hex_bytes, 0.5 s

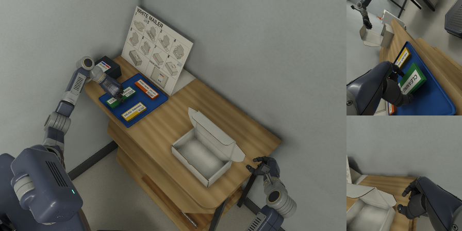R 298 992 511, -50 67 55, 74 0 67, 13, tips 15 27 124, 16 67 125, 7 43 74, -10 41 66, -21 39 59. L -275 1136 959, 29 92 29, -71 0 71, 33, tips 15 -14 125, 15 -80 126, 6 -45 63, -10 -42 56, -22 -41 51. Base. Camera 2019, 0 80 60, 100 0 0

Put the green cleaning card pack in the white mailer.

800800800800800800DE48008008008008008008008008008008008008008008007688046AC800800800CFF800800800800800800800800800800800800800800800800800800
